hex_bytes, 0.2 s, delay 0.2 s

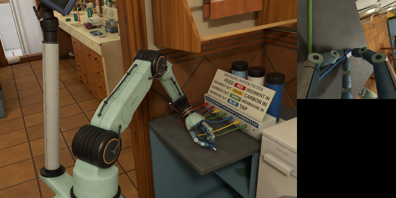R 222 743 1142, 50 64 -58, -44 -38 -81, 18, tips 0 -15 146, 17 10 146, -14 8 146. Base. Camera 1487, -3 41 91, 100 7 0

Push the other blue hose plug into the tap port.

7F17F880D800800800E02800800800800800800800800800800800800
